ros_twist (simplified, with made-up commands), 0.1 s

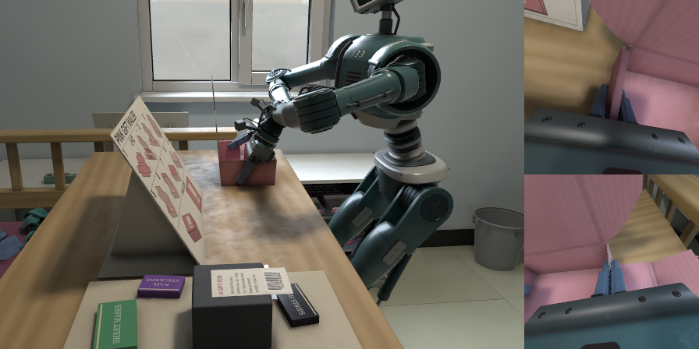R 452 -128 58, 88 9 -47, 10 -99 0, 2. L 442 101 23, 51 -2 -86, -1 -100 1, 18. Base. Camera 543 1409 458, -12 -94 -31, -99 12 2

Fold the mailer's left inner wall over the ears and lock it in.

right_twist: {linear: {x: 0.000, y: 0.000, z: 0.000}, angular: {x: 0.00, y: 0.00, z: 0.00}}
right_gripper: {position: 0.000}
left_twist: {linear: {x: -0.003, y: -0.003, z: -0.003}, angular: {x: 0.00, y: 0.00, z: 0.00}}
left_gripper: {position: 0.018}
cmd_vel: {linear: {x: 0.000, y: 0.000}, angular: {z: 0.00}}
